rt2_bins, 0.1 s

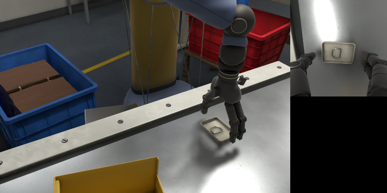R 835 -286 48, 1 0 -100, 100 4 1, 140, tips 0 -82 177, 15 80 178, -15 81 178. Camera 1416 -876 711, -72 38 -58, 46 89 0

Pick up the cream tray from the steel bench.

0 128 128 122 128 128 128 21 128 128 128 128 128 128 128 128 128
